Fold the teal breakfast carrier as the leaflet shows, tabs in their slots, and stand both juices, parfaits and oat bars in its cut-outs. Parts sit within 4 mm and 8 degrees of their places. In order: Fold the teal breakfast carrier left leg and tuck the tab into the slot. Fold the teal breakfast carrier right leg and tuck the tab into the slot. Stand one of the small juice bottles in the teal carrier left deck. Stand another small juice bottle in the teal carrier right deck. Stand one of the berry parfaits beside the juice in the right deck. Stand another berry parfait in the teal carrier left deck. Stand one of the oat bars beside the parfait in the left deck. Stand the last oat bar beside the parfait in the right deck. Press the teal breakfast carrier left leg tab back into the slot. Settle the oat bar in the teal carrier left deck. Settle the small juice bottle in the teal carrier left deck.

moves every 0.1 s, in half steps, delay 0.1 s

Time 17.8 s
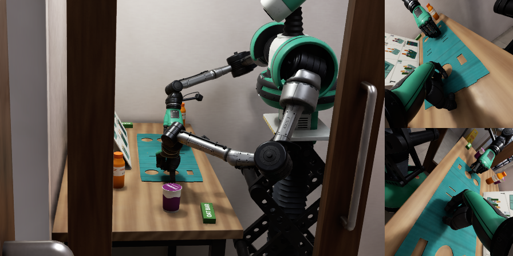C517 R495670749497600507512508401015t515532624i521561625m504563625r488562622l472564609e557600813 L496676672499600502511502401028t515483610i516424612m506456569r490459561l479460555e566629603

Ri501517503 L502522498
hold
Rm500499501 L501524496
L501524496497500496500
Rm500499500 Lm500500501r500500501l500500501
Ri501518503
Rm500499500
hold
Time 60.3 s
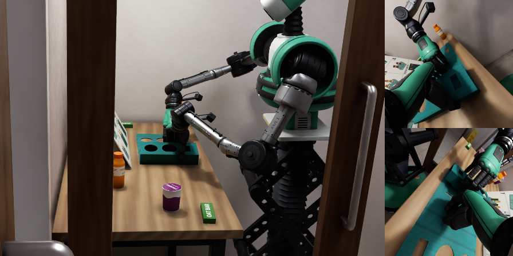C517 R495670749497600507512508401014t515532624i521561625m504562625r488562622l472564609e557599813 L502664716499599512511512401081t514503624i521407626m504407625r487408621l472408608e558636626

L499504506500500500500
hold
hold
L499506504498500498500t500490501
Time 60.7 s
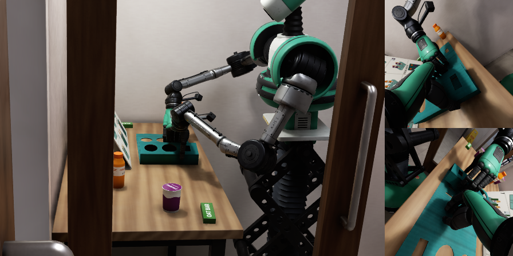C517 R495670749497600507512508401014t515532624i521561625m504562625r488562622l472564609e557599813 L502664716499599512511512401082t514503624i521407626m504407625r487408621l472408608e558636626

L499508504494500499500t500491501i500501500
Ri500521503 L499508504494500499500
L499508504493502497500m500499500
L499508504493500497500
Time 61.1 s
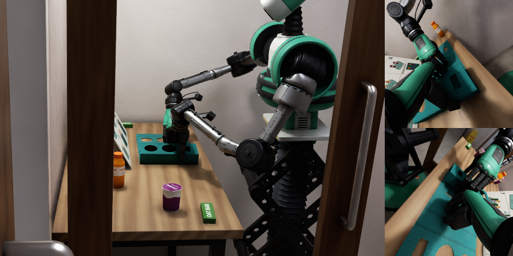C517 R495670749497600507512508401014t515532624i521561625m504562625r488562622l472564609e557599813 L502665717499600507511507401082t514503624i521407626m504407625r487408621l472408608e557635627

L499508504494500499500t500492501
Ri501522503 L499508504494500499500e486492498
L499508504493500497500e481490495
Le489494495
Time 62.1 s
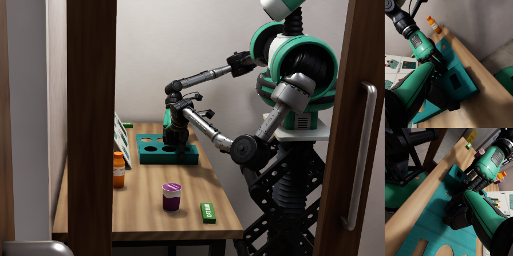C517 R495670749497600507512508401014t515532624i521561625m504562625r488562622l472564609e557600813 L502666717500600501511501401082t514503624i521407626m504406625r487408621l472408608e552633628

L497506507498500498500
L499506504494500499500
L498508502492500499500r500501500
Ri500520503 L498508502494500499500
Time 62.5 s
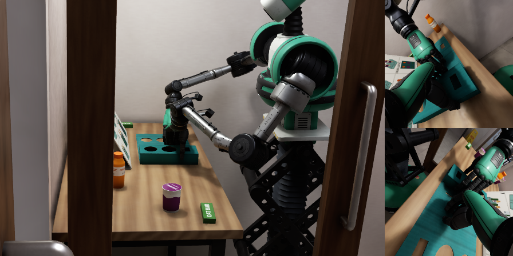C517 R495670749497600507512508401014t515532624i521561625m504562625r488562622l472564609e557600813 L502667718500600497511497401081t514503624i521407625m504407625r487408622l472408608e551633629

L498506502496500499500
hold
hold
Lt500488501i500504501m500501500r501503500
L498504500500500498500t501482501i500507501m500503500
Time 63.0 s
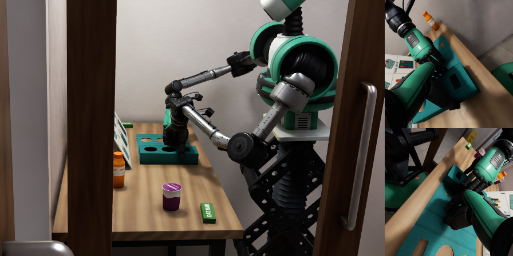C517 R495670749497600507512508401014t515532624i521561625m504562625r488562622l472564609e557600813 L502667718500600494511494401081t514503624i521407625m504406625r487408622l472408608e550632630

Lt501481501
L500506500t501480501i500508501m500504500r500504500l500501500
hold
L498506500498500498500r500504500l500502501
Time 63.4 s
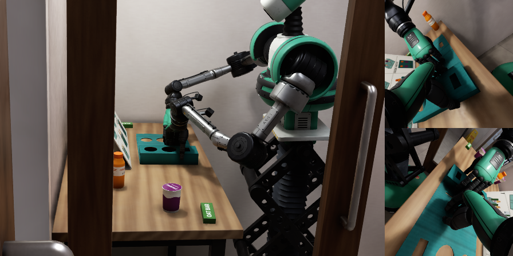C517 R495670749497600507512508401014t515532624i521561625m504562625r488562622l472564609e557600813 L502667717501600494511494401078t514501625i521409626m504408625r488409622l472408608e550632630

Ri501519504 Lm500502500
hold
hold
hold
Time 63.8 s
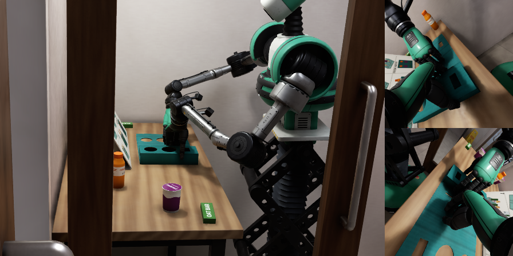C517 R495670749497600507512508401014t515532624i521560626m504562625r488562622l472564609e557599813 L502667717501600493511493401078t514501625i521409626m504408625r488409621l472408608e550632631

Ri501521502 Lt500483501i500506500
R502520502 L500506500498500498500t500485501i500504500m500501500
Lt500487501
L498506498498500498500t500488501i500503500
Ri501520502 L498506498498500498500t500489501
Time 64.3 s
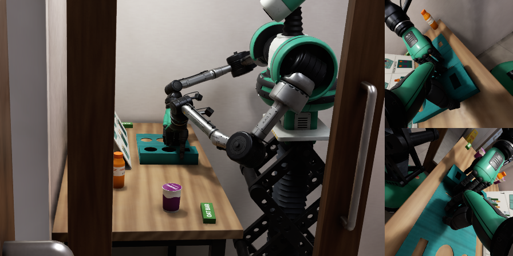C517 R495670749497600507512508401014t515532624i521561626m504562625r488562622l472564609e557599813 L502667717501600492511492401078t514501624i521409626m504408625r488409621l472408608e549632631

L500506498498500498500m500501500
L500506498498500498500t500490501i500503501m499500500r500503500
hold
Lm500501500
R502520500 Li500503500m501501500
R498500500500500500500 Lt500491501
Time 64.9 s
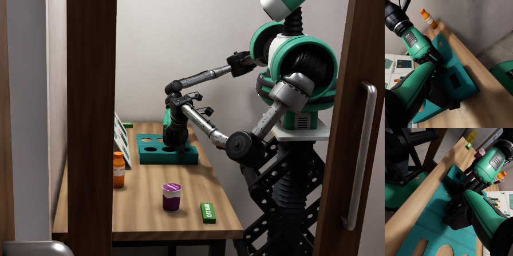C517 R495670749497600507512508401015t515532624i521562625m504562625r488562622l472564609e557599813 L502667717501600491511491401079t514501624i521408626m504408625r487409621l472408608e549632631

R500498500i500519503
R502500498502500500500i500512501 Li500502500
R504492497i500503500
R504482497i500499500
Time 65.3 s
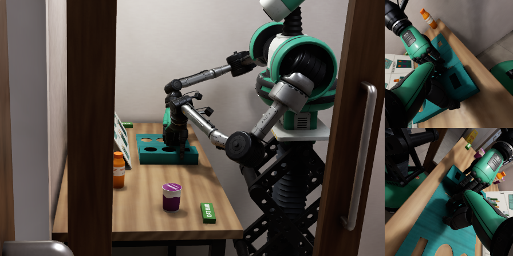C517 R495669749497600508512508401023t515532624i521578628m504562625r488562622l472564609e557599813 L502667717501600491511491401079t515502624i521408626m504408625r487409621l472408608e549632631

R500484500i500488499
Ri500485498 Ll501502501
R500500500i500488498
Ll501501500
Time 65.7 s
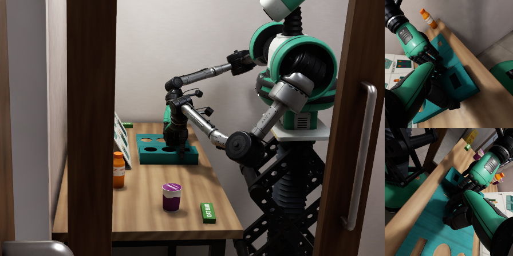C517 R495666749497600508512508401016t515532624i522565626m504562625r488562622l472564609e557598814 L502667717501600491511491401079t515502624i521408626m504408625r487409621l472408608e549632631

R502500498 L499504496
R503500490 L502504484l500501500
R503500479 L503504467
R504500469 L507504461
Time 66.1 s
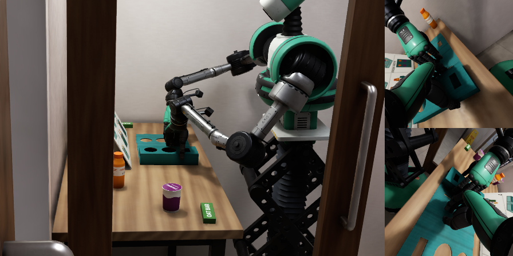C517 R496666748497600508512508401015t515532624i521562626m504562625r488562622l472564609e557598814 L502667716502600491511490401079t515501625i521408626m504408625r487409621l473408608e549632630

R505500461 L506504459
R505500453 L506504459t499491500l500501501
R505500451 L505502461
R505498453 L507502461l500502501
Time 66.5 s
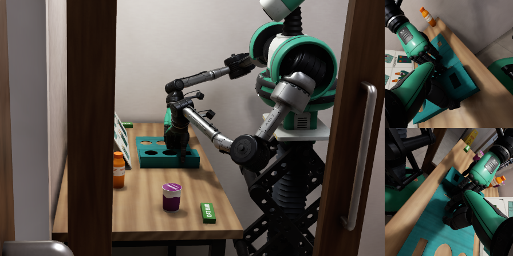C517 R497666739498600508512508401015t515532624i521562626m504562625r488562622l472564609e555601811 L503667707501600491511491401079t515501624i521407625m504407625r487409621l472408608e552632624

R506498459 L507502461
R505500465 L507502461t498491501
R504500473 L505502465
R502500486500500502500 L503502477
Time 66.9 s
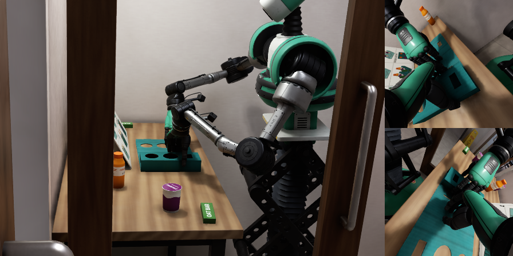C517 R497666730498600508512508401015t515532624i521562626m504562625r488562622l472564609e552605807 L504667699502600491511491401079t515501624i521408626m504407625r487409621l472408608e555632617

hold
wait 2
Lr501503501
R498500502 Lt499493500
R494498513 L500500500500500500500t500498500i500501500m500501500r500501500l500501500
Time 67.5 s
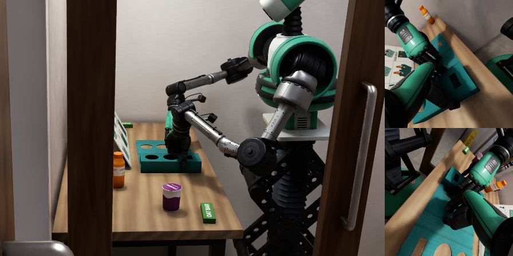C517 R498666729497600508512509401015t515532624i521562626m504562625r488562622l472564609e551606807 L504667697502600491511491401079t515501624i521408626m504407625r487409621l472408608e556631615

R488494526498500498500 L500500498502500500500t500501500i500499500m500499500r500500499l500499500
R481492537 Lt500501500i500498500m500498500r500498499l500498499
R476492546496500499500 L500498498502500500500t499501500i500497500m500497500r500497500
R475490552495500497500 L500498500504500501500t499502500i500497500m500497500r500497500
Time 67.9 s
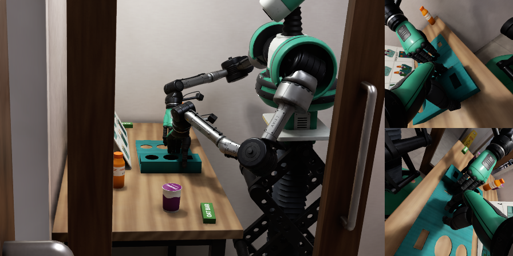C517 R495665734497600507512507401015t515532624i521562626m504562625r488562622l472564609e552604808 L504667697502600492511491401082t515503624i521407626m504407625r488408621l472408608e557631614

R474490556495500497500 L500498500504500501500t500505500i500494500m500493500r500493500l500494498
R472490557496500499500 L500496498504500499500t500509499i500490499m500489500r500488500l500488494
R472490557496500499500 L500492498504500499500t500507499r500491500l500489495
R471490555 L502474498502498502500t500503499i500496499r500495500
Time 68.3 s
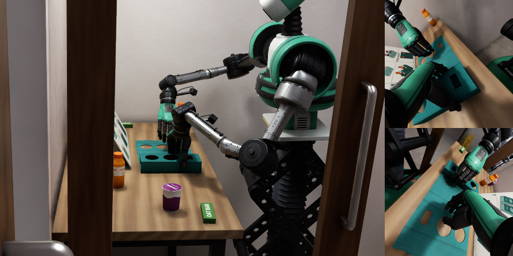C517 R490663746499600503512503401015t515532624i521562626m504562625r488562622l472564609e554601810 L504667697501600494511494401096t515509624i521398625m504399625r488400621l473404607e557632614

R475490550498500498500 L503454495500496502500t500493502i500506501m500503500r500504500l499505502
R480492541498500498500 L504452485496498503500t500488502i500511501m500510500r500511500l499509504
R484494531498500498500 L503464477490500501500t500484501i500512500m500512500r500513500
R492496515 L502482484492500501500i500511500m500512500r500513500l500506503
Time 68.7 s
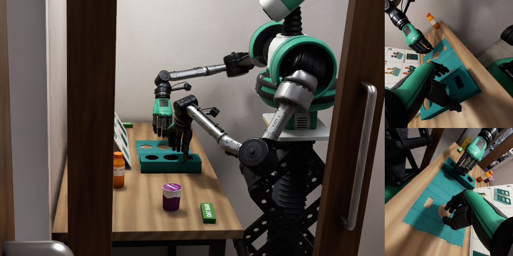C517 R484661757500600501512501401015t515532624i521562626m504562625r488562622l472564609e553600811 L504659695500600495513495401091t515506624i521402626m504399625r488401621l472404607e557630612

L501494494t500491499i500512500m500512500r500513500l500510502
Lt500490500i500512500m500512500r500513500l500514501
Lt500487500i500511500m500512500r500512500l500512500
Lt500488500i500512500m500512500r500512500l500511500
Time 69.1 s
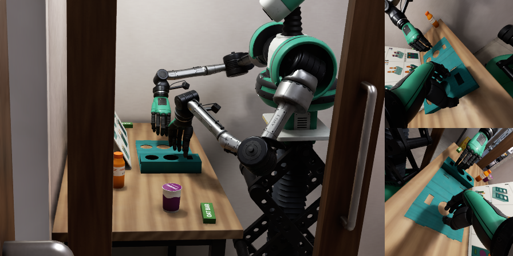C517 R483661759500600500512500401015t515532624i521562626m504562625r488562622l472564609e553600811 L504657693499600491513491401061t515492624i521417625m504415625r488418621l472417610e556629611

Lt500490500i500512500m500512500r500512500l500512500
Lt500491500i500512500m500512500r500512500l500512500
L502498500t500490500i500506500m500512500r500505500l500505500
R502500500 Lt500490500i500506500m500505500r500505500l500503500
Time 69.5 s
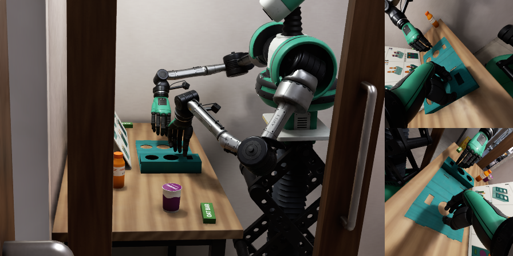C517 R483661759500600500512500401015t515532624i521562626m504562625r488562622l472564609e553600811 L504657693499600491513491401032t515478625i521432626m504430626r488433621l472432609e556629611

Lt500496500m500504500
R500500500 Lt500499500i500501500m500501500r500502500
Lt500496499i500503499m500503499
Rt500499500i500502500m500499500 Lt501491498i500505499m500504499
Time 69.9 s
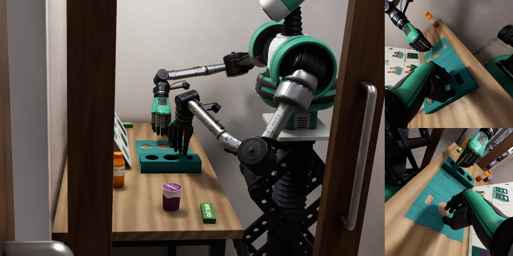C517 R483661759500600500512500401015t515532624i521562626m504562625r488562622l472564609e553600811 L505657693499600491513491401018t515470625i521438626m504437626r488438621l472435609e556629611

Rt499489502i499512503m500492494r500496497l500499500 Li500505499
Rt499474502i497527502m501482476r502482484l504488494
Rt500463499i496533499m502483460r502476464l507477479 Lt500497499
Rt501469497i495530495m502492461r502483456l506476460
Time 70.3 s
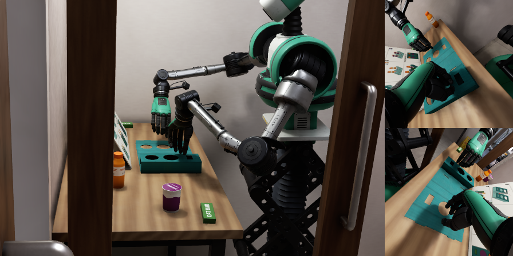C517 R483661759500600500512500401028t514521626i520576628m505552616r489555616l474560608e553600811 L505657693499600491513491401005t516462623i521442624m504441625r488438621l472435609e556629611

Rt501480497m501499478r500496466l502489460
Rt500491498i498508498m500499492l500499475
Rm500500496r500501495l500501493
Rr501500498l501500498
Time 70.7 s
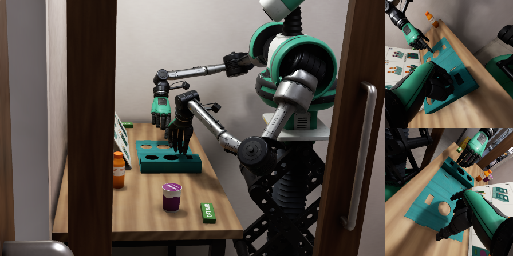C517 R483661759500600500512500401070t515489623i516606624m506543578r490539570l479538563e553600811 L505657693499600491513491401004t516460622i521443624m504441625r488438621l472435609e556629611

Rt500503501i500496501r501500498l500500498 Lt499508502i500496501m500497501
R500502502t500502501i500498501
R501504504t500503501i500497501 Lt499506502
R501504506t500502501r500501499
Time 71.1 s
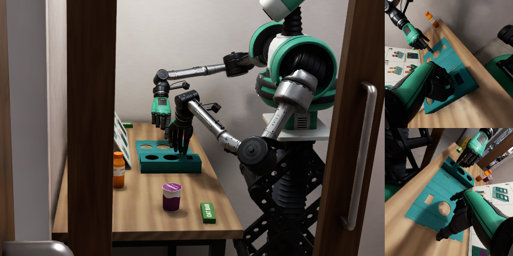C517 R483661759500600500512500401068t515490624i515603624m506543575r491539568l479539560e553600811 L505657693499600491513491401012t515466624i521440625m504439625r488438621l472435609e556629611

R499504506i500497501
R499506506t500502501i500497501m500500499
R499506506t500507502i500492502m500500498r499501498l500501499
R499506506t500503500i500498500m500501500r499500500
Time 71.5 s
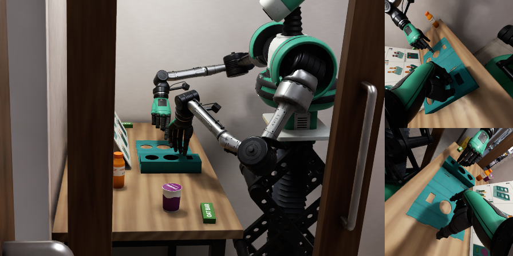C517 R483662760500600500512500401064t515492624i515601625m506543575r491540567l478539560e553600811 L505657693499600491513491401015t515468624i521439625m504438625r488438621l472435609e556629611

R499506506t500502499i500499499
R501504506t500500499i500499499m500500501l501500500
R501504506t500501499i500497500
R499506506t500502499i500495500
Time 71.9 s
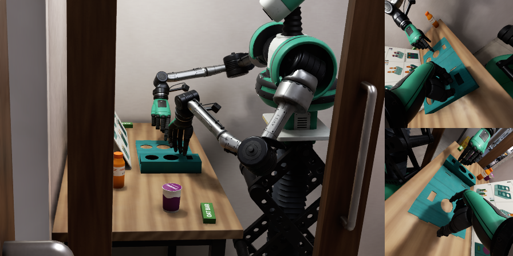C517 R483664761500600500512500401058t515497625i516596625m506544575r490540566l478540559e553600811 L505657693499600491513491401014t515468624i521439625m504438625r488438621l472435609e556629611

R499506506t500504500
R499504506t500505500i500496499
R499504506t500505499i500496496
R499506504t499505497i499495494
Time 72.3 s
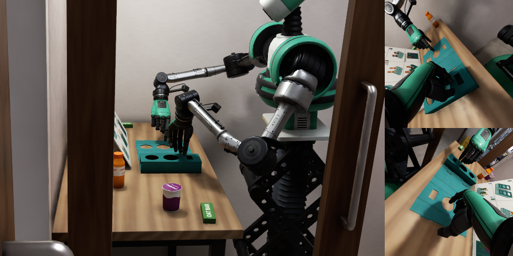C517 R483665763500600500512500401051t515500624i516591625m506543575r490540566l479539559e553601811 L505657693499600491513491401014t515468624i521439625m504438625r488438621l472435609e556629611

R501506504t499505494i499497494e498494502
R501506506t500504493i500497493
R499504508t500503494
Rt500504499i500497500m500500499r500500499
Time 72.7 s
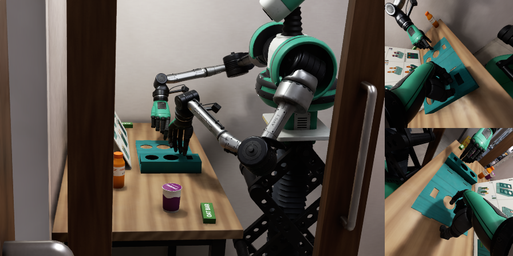C517 R483666764500600500512500401041t515508619i515584618m506543575r490540566l479539559e553600811 L505657693499600491513491401014t515468624i521439625m504438625r488438621l472435609e556629611

Rt499502498i500500499
R500500500t500501498
Ri500501499
Ri500500499m500500501
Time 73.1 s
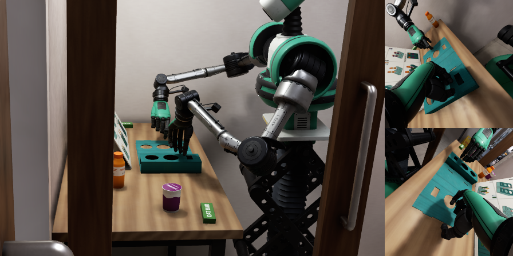C517 R483667765500600500512500401037t515511615i515583615m506543574r490540566l479539559e553600811 L505657693499600491513491401014t515468624i521439625m504438625r488438621l472435609e556629611

R493508495t500500498 L500504500
R486522488498496500500t500500499 L500512498500498500500
R486530488498494500500t500502498i500499500 L501518496500496500500
R493530495t500504500i500495499m500500499r500501499 L501520494
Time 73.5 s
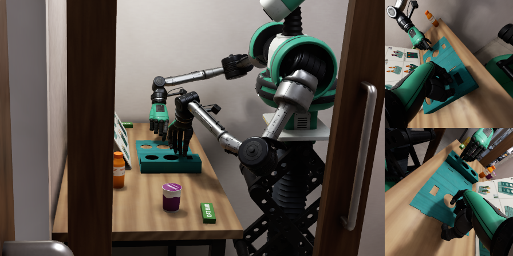C517 R481670763500600499514499401037t515511613i515583614m506543575r490540566l479539559e551602809 L505658693500600491514491401014t515468624i521439625m504438625r488438621l472435609e556629611

R498520500498500500500t500502496i500498496r500501500 L501514496500498500500
Rt500502500i500498500
Rt501506499i501495499m500500497r500500498l500500498
Rt501499499i500501499m500500501r500500501l500500501
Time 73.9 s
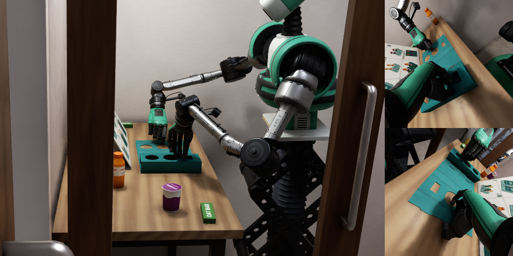C517 R480674763500600498515498401032t515514611i515580613m506543574r490540566l479539559e550605807 L505661692500600491515491402014t515468624i521439625m504438625r488438621l472435609e558630610

Rt500498498m500500501r500500501
L500506500
L500512500i501499500
L502516498
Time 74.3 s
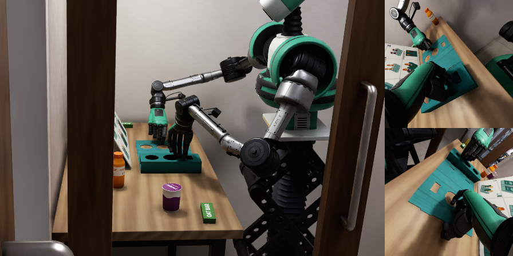C517 R480673763500600498514498401033t515514610i515581611m506543574r490540566l479539560e550604807 L505661693500600492515492401014t515468624i521440625m504439625r488438621l472435609e558630610

L502518498i501497501
L501520496i500496502m499498501
Li500495502
L503520493i500494502
L501520494496500499500i500493502m500497501
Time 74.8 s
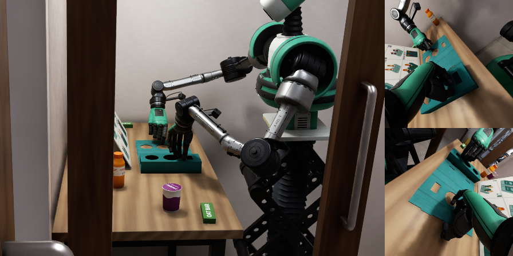C517 R480673763500600498514498401033t515513610i515581611m506543574r490540566l479539560e550604807 L505661693499600493515493401012t515468625i521442624m504440624r488438621l472435609e558630610

Li501493503m500496502
Li501492503
hold
L501522494i501491503
R498504500
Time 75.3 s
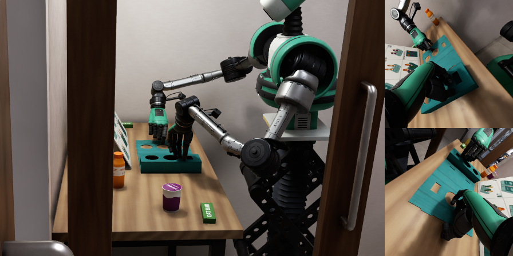C517 R480673763500600498514498401033t515513610i515581611m506543574r490540566l479539560e550605807 L504661693499600492515493401013t515468625i521441625m504439625r488438621l472435609e558630610

Li500490503m499496502
R500504498
R498504498 Li500489503
R498506500 L501524496i501488503m500496501
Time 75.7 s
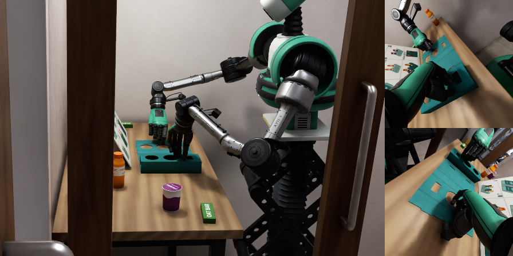C517 R481674763500600498514498401033t515513610i515581611m506543574r490540566l479539560e550605807 L505661693499600493515493401013t515468625i521441625m504439625r488438621l472435609e558630610

hold
Li501487503m500496501
hold
Li501486503
Ri500499499
R498506500i500499500 Li501485503
R498510500t501507500i501493499m500500499r500500498l500500498
R498512500t501514497i502487496m500500497r500500497l500500497 L501524496i501484503
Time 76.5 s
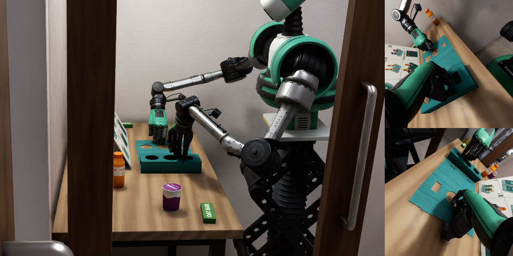C517 R480675763500600498514498401033t515514609i515580610m506543574r490540566l479539560e550605807 L505661693499600493515493401014t515468625i521441625m504437625r488438621l472435609e558630610

Rt502519496i503482494l501500497 Lm501498501
Rt501512498i502488496m500500497r500500497l501501497 Li501484502
Rt501511498m500500497r500500497
Rm500500497l500500498 Li501484503m500499502
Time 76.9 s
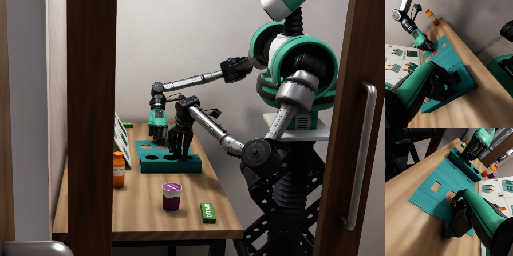C517 R480675763500600498514498401028t516517608i516577609m506544570r490540562l479540556e550605806 L505661693499600493515493401015t515468625i521440625m504437625r488438621l472435609e558630610

Rm500500497r500500497l500500498 Li500484503m500500502
hold
Rm500500497r500501498l500501498 Li500484503
R500508502
R500506502 Li500483504m500500502
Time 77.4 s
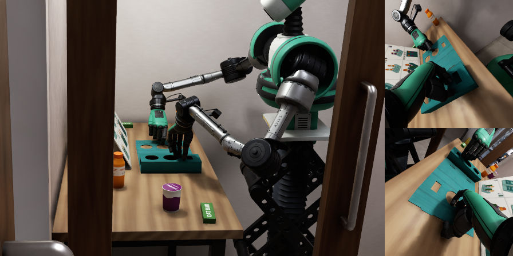C517 R480675763500600498514498401028t516517608i516577609m506544566r490541559l478541553e550605806 L505661693499600493515493401015t515468625i521439624m504437625r488438621l472435609e558630610

Rm500501499r500501499
R500504502
Li501482503m500500501
R498502500 L501524496
Lm500501501
hold
Li501481503
hold
Lm499501500
R498498500502500502500
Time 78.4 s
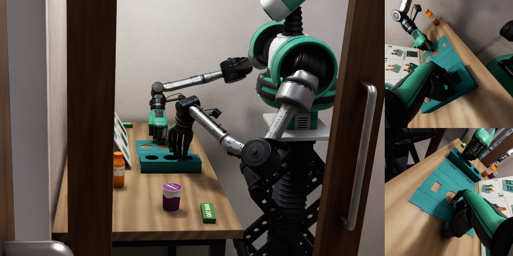C517 R480675763500600498514498401028t516517608i516577609m506545564r490542558l478541553e550605806 L505661693499600493515493401015t515468625i521439625m504438626r488438621l472435609e558630610

R498494500506500501500 Li501481502
R498488500508500501500
R498482498510498503500
R497476496517498504500 L502522498i501481503m501500500
